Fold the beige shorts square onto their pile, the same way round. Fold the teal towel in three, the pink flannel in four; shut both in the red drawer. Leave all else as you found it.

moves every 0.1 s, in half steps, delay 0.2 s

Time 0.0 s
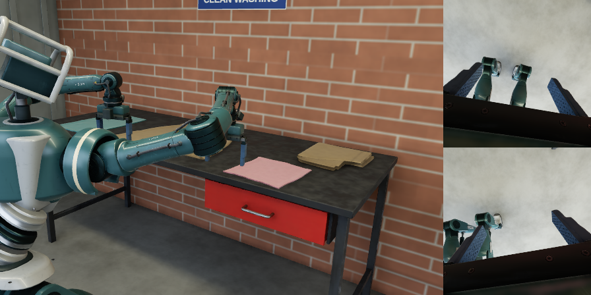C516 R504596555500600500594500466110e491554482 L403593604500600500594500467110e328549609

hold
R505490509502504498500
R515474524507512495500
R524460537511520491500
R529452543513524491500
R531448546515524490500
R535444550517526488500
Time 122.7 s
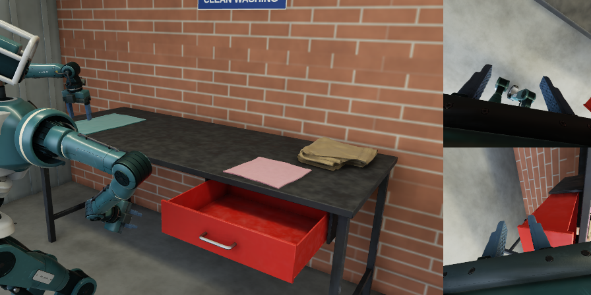C516 R425663581547553571530415544036e441584502 L345591679506598517595500468081e267542671

B501527500
B500524500
B500521500
B501519501
B501517501
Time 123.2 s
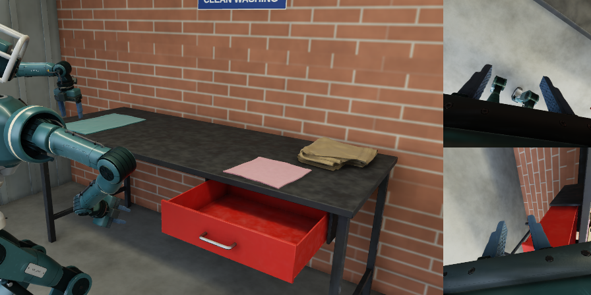C516 R413663590547553571530415544036e428584510 L333591688506598517595500468081e255542679

B500514500
B500510499
B500507500
B500504500
hold
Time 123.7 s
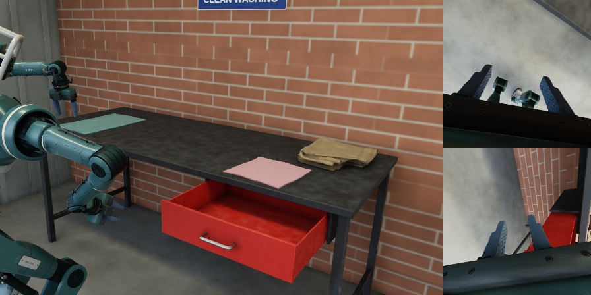C516 R406663594547553571530415544036e421584515 L326591692506598517595500468081e248542684

hold
R505496525496500504503 L502504496498490500497
R510490551491500505507 L501506492498482500500
R511484566489498507500 L501508490496476500500
R509480567487498509504 L501508488496474498500
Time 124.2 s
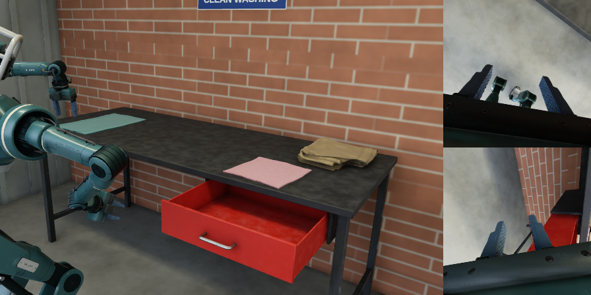C516 R407662598546555569531417546043e420584516 L326591692505599516596500473078e247542685

R506474571487500509500 L502510486496470498500
R502468571487500509504 L504512486496468500497
R497464566485500510500 L504512486496468500500
R491460561483500510505 L502512486494466497500
R485454559478498514500e519480568 L502512484494464497500
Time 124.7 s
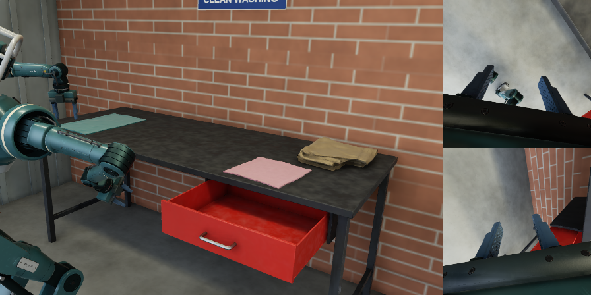C516 R409655617541567562537425556051e424586526 L327594688502599514600498500075e249541685

R480446552474500517505 L504512484494464497500
R475438548472500517500 L504510484496464498500e506492497
R469430547472500519504 L504512482494464499496e508490497
R467426545472500519500 L504512482494464499500
R464424538472500519505 L504512484494464497500
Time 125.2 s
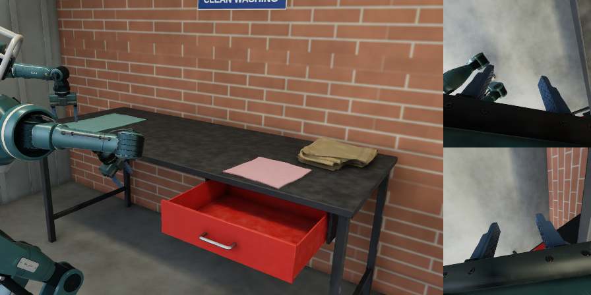C516 R403640632530584546545446571065e429580545 L327597684500600510594497534074e251540685

R459426530472500517500 L502512484494464497500
R455430523474500517500 L502512484496466500500
R456436517476502517500 L504512486496468500500
R456440513476502515500 L506510487496468498500
R455442509476500514500 L504508486496470498500
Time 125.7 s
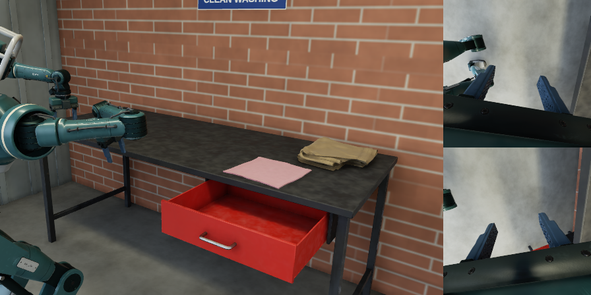C516 R393620641514596522552473581070e428569566 L328600680499600505577498563071e253540685

R457446505478500514500 L502508486496472498500
R462454502483502512500e482472536 L503508488496476498500e502494496
R466460500485502510500 L503508492496480500500
R478476500489500507500 L501504494498488500500
hold
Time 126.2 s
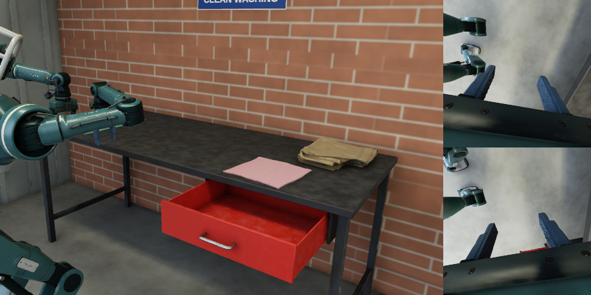C516 R381605643502600503555496583070e423561579 L329603676500600501558499581071e254539684

hold
hold
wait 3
R502502500
hold
R502500500
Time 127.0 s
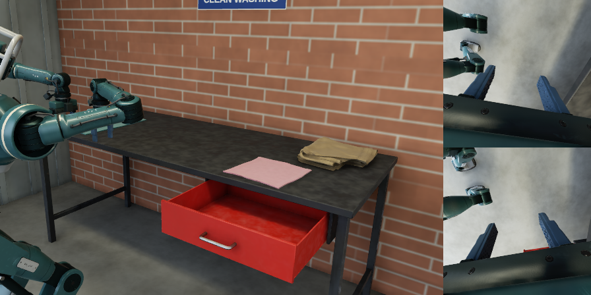C516 R379603643500600500555500584070e422559582 L329603676500600500555500583071e254539684

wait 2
B500501500
B502503500
B504505500
B507507500
B509510500
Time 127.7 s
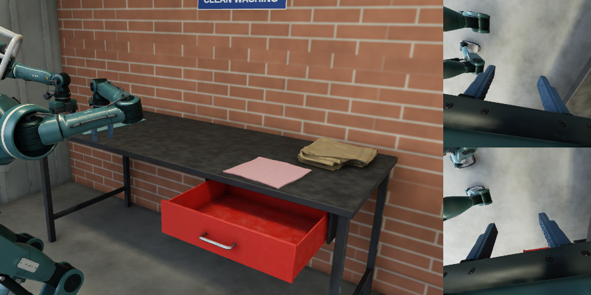C516 R379603644500600500555500584070e422559582 L329603676500600500555500583071e254539685

B510513500
B512516500
B514518500
B517520500
B519522500
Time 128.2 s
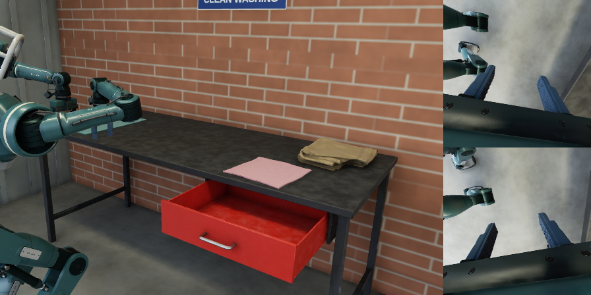C516 R377603652500600500555500584070e420559590 L326603685500600500555500583071e252539692

B520525500
B521527500
B523529500
B525530500
B526531500
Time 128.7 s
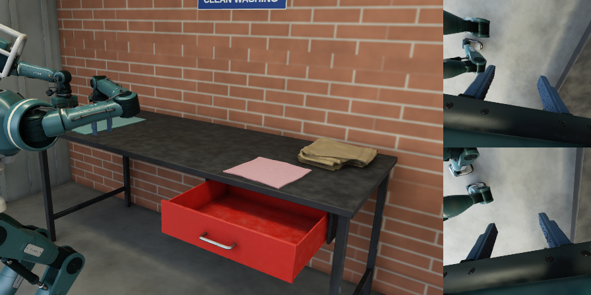C516 R371603668500600500555500584070e415559606 L321603701500600500555500583071e247539708

B527533500
B528535500
B529536501
B529537501
B530538500
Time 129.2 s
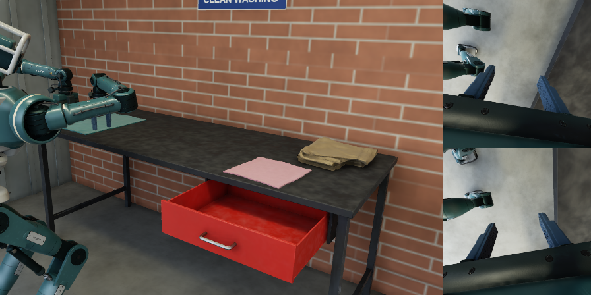C516 R364603691500600500555500584070e408559628 L314603724500600500555500583071e240539730

B531538500
B532539500
B532539500
B532539500
B532539500
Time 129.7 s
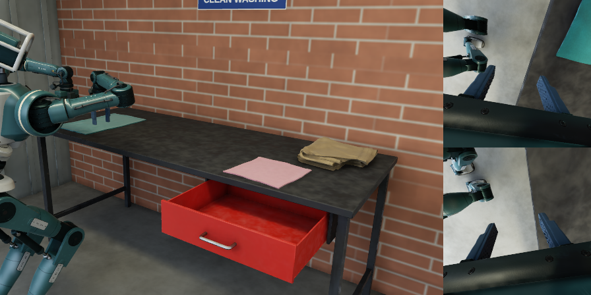C516 R356603717500600500555500584070e400559654 L306603750500600500555500583071e231539756

B532540500
B532539500
B531538500
B530537500
B530537500
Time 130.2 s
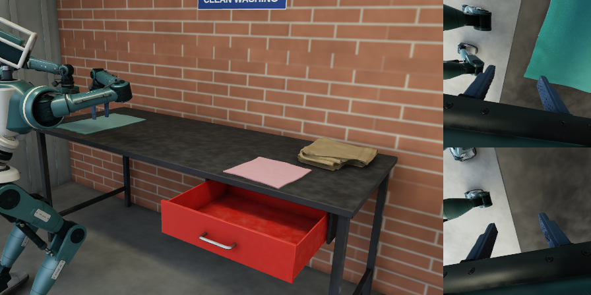C516 R348603744500600500555500584070e391559680 L297603777500600500555500583071e223539782

B529536500
B528534500
B527533500
B526532500
B524530501
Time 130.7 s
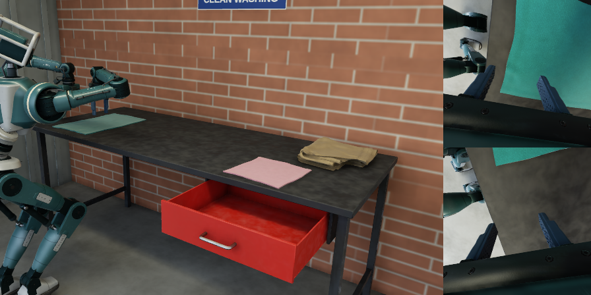C516 R340603768500600500555500584070e383559705 L290603801500600500555500583071e215539807

B522528501
B521526500
B520524500
B518522500
B516519500
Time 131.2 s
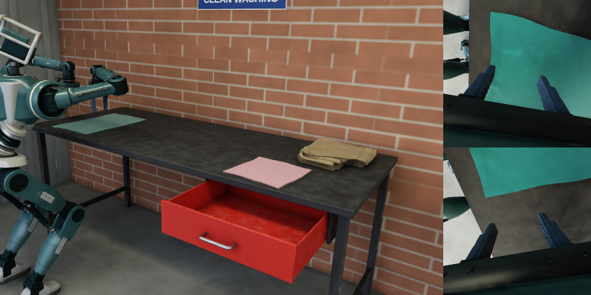C516 R334603787500600500555500584070e377559725 L283603820500600500555500584071e209539827

B514517500
B512515500
B510512500
B508509500
B505507500
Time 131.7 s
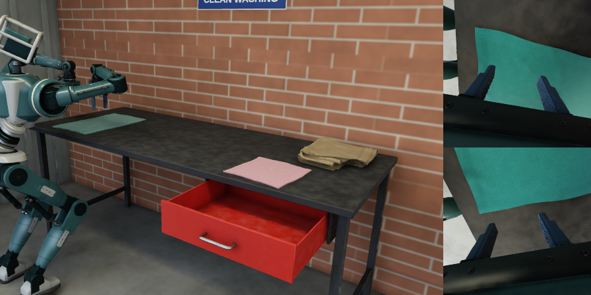C516 R330603799500600500555500584070e373559738 L280603832500600500555500584071e205539840

B503505500
hold
hold
hold
R502506504 L502506502500500500497
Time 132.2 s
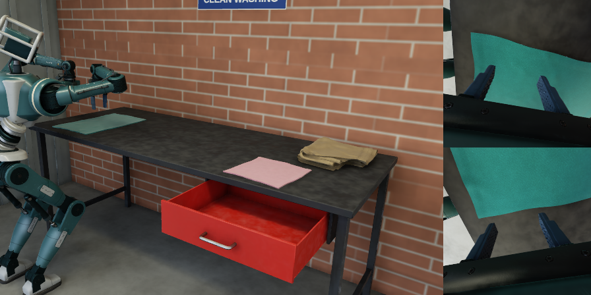C516 R329603803500600500555500584070e372559742 L278603835500600500555500584071e203539844

R503512508500500500497 L505514507
R507522513 L511522511
R508530515500502500497 L513528513
R508536517 L514536518500502500500
R510542519500502500497 L514544518500502500495
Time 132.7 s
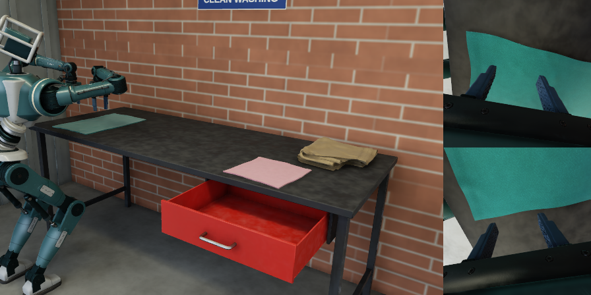C516 R330606804500600500555500584067e372561743 L280606836500600500555500583068e205540844

R510546519 L514548516
R508550517 L513550513500502500500
R507550513502502500500 L509552511
R505552509502502500497 L507552509500500498497
R505550507e500516502 L506550505e513518506
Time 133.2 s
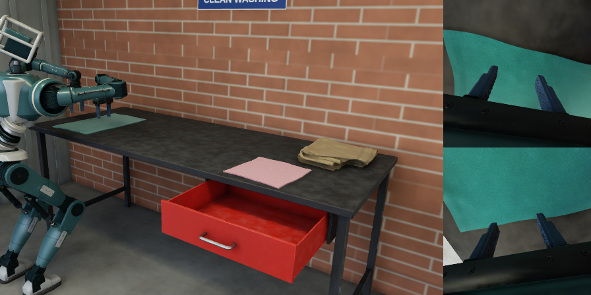C516 R333619809500600499556501583063e371567745 L284619841499600500556500583063e210546847

R504546504 L506548503e514514504
R502540502 L504542502
R502536502 L502538502
R500526502 L500526502
R500518500 L500518500
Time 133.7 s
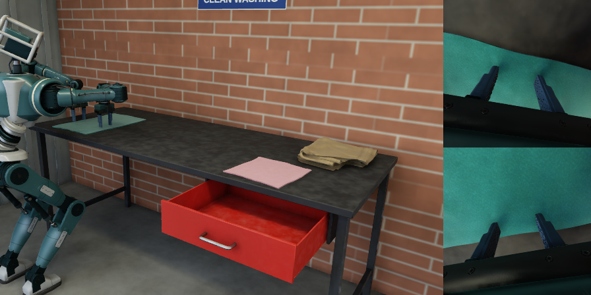C516 R334632811500600500557500582060e371572746 L285632842500600500556500583060e213552848

R500510500 L500508500
hold
L500508500
hold
R500508500498500500493 L500508502500500502492
R502508502 L502506502
R502506504500500500490 L504504504498500500490
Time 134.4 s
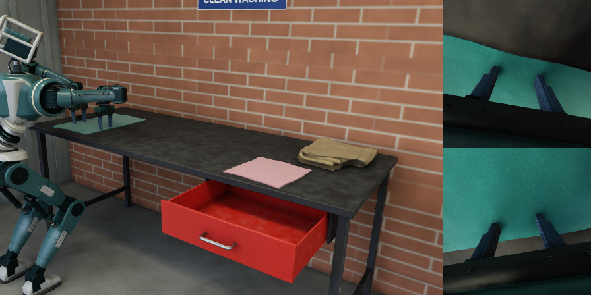C516 R334634811500600501557500582060e371574746 L285635842500600500556499583060e214554849

R504506504 L504504504
R504506504500500502495 L503506506500500500493
R506506505 L503506506
R504506504498500500494 L503504506500502500496
R506506505 L503506506
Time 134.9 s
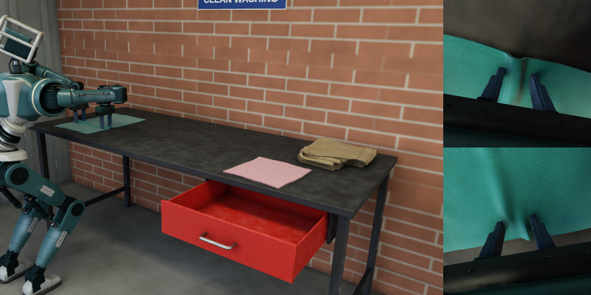C516 R334634812500600501557499582043e371574747 L286635843500600500556500583042e215554849

R504506504500500500495 L503506506500500502494
R506506505 L503504506
R506506505500500500494 L504506504500500500495
R505506507 L503506506
R504506504498500500495 L503504506500500500494
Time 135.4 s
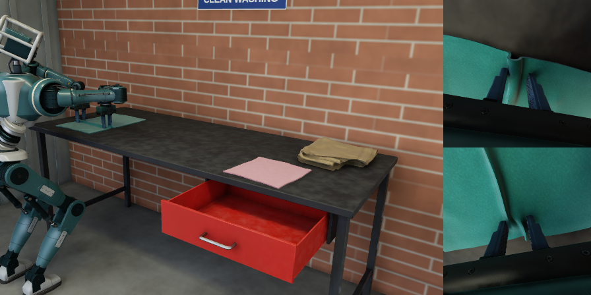C516 R335634813500600501557499582028e371574747 L287635845500600500557500582028e216554849

R504506504 L503506506
R504506504500500500494 L504506504500500500495
R505508507 L503506506
R506508505500500500495 L503506506500500500494
R506508505 L503506506
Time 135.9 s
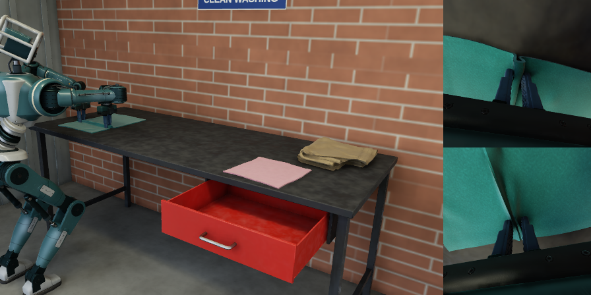C516 R336634815500600501557499582016e370574748 L288635846500600500557500582016e216555849

R506508505498500500494 L503506506500500502494
R506508505498500500494 L503506506500500502494
R504508504 L501506506
hold
hold
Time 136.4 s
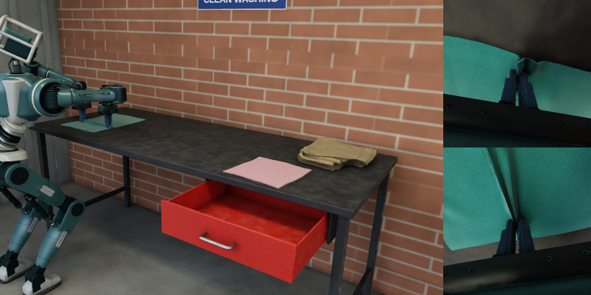C516 R337634816500600500556500583007e370574749 L289635847500600500557500582006e217555849

L500506502500500500490
hold
hold
R506498503 L502496504
R507486507 L503484508
R509472511 L507472513
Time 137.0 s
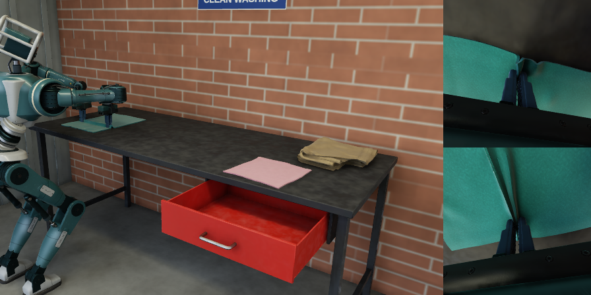C516 R337634816500600500557500582007e370574749 L289635847500600500557500582004e217555849

R511462511 L508462515
R512454515 L510456517
R514450520 L512450519
R516448522500500500500e491468511 L514448522
R518446522 L515446524
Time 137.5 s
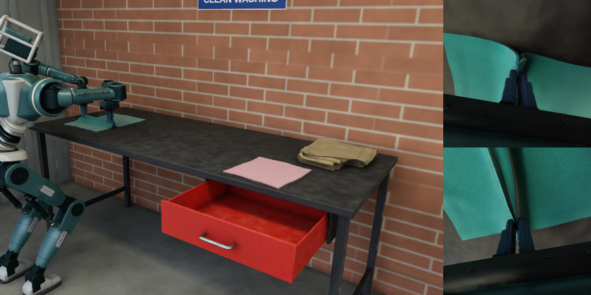C516 R339626819500600500557500582007e369571750 L291627851500600500557500582004e217553848

R519446526 L517446526
R519446528 L517446528
R521446528 L519448530e521480488
R521450528 L519450530
R519452528 L519452530
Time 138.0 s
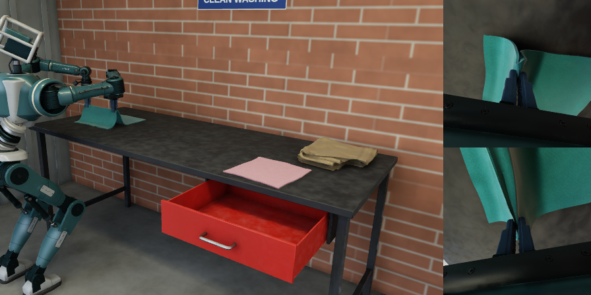C516 R344611826500600500557500582007e365564755 L296612857500600500556500583004e221548846

R519456526 L517456528
R519460524 L517460526
R518468522 L515468524
R514474520 L512474521
R510480515 L508480515
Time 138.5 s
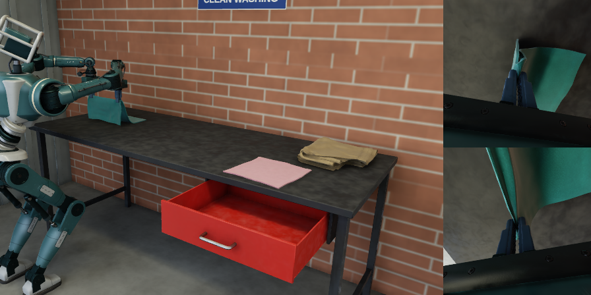C516 R349598834500600500557500582007e360558761 L301599865500600500556500583004e228545843

L505490509
R504496500
R502500500
hold
hold
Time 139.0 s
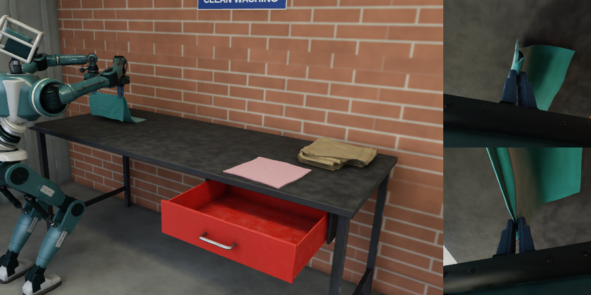C516 R351594837500600500557500582007e356556764 L303594868500600500557500582004e232545841

hold
hold
hold
hold
hold
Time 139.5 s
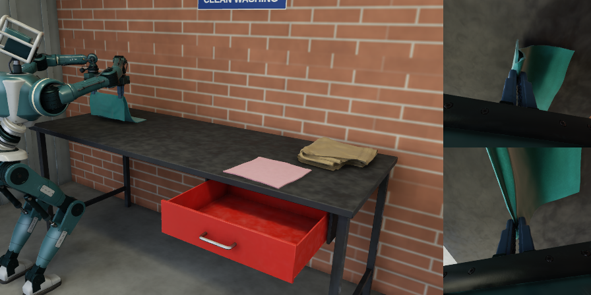C516 R351594837500600500557500582007e356556764 L303594868500600500557500582004e232545841

hold
hold
hold
hold
hold
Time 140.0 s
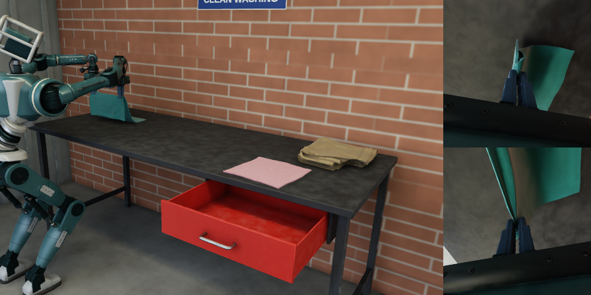C516 R351594837500600500557500582007e356556764 L303594868500600500557500582004e232545841

R497510494502500498500 L495510493502500498500
R492518485506500497500 L489518487506500497500
R488524481507500495500 L486522482509500495500
R484526478509500493500e528504469 L484526478509500495500
R483528476509500493500 L483528476509500495500
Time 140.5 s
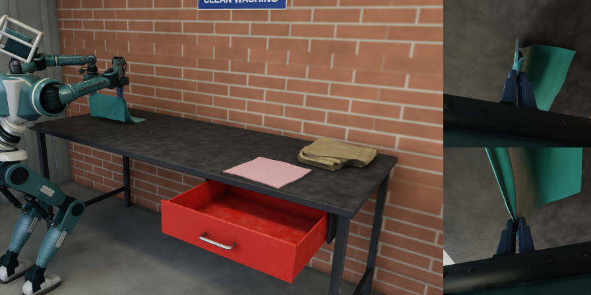C516 R351595836501600501557498582007e359557762 L303596867501600501557499582004e229545842

R483528470511500493500 L481528474511500493500
R481528468511500493500 L479526472511500491500
R478528465511500493500 L477526467511500491500e458488501
R474526463511500493500 L474524463513500491500
R474524461511500491500 L472524459513500491500
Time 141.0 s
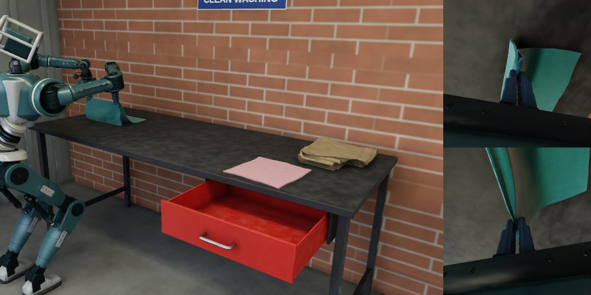C516 R346602829508599511556486581007e366559753 L298603860507599511556487582004e218544845

R472524459513500491500 L470524459511500491500
R473526457513500491500 L470524459511500491500
R473526457511500491500 L472524459513500491500
R471528457511500493500e511504477 L473526457513500493500
R473528457511500493500e511502477 L472526459511500493500
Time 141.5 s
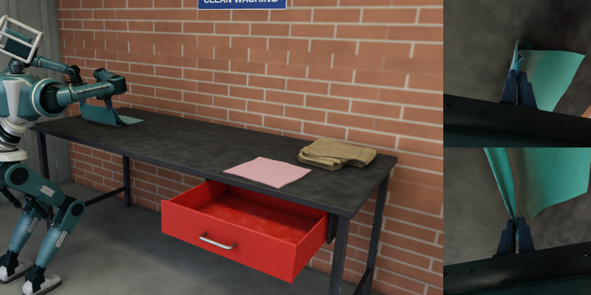C516 R339609819516596523555472579007e371562744 L290610850516596522554473580004e208541844

R474526459513500491500 L472526461511500491500
R472528461511500491500 L472528461511500491500
R474530461511500493500 L474528463513500493500
R478528465511500493500 L476528465513500493500e506498499
R479528468511500493500 L479528468511500493500e510500501
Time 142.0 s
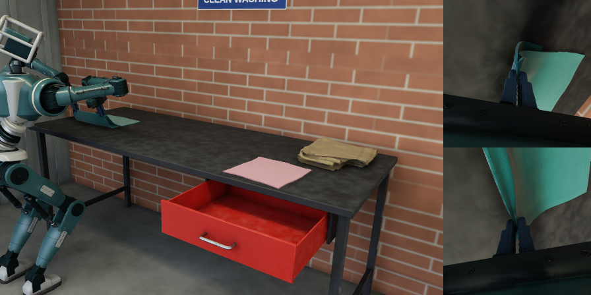C516 R331617808523592533552460575007e374564739 L283617839523592533551460576004e203540844

R481528470511500493500 L479528472511500493500
R483528474509500493500 L481528474511500495500
R485528476509500493500 L485528476509500495500
R486526478509500493500 L486526480509500495500
R486522480507500493500 L486522482509500495500
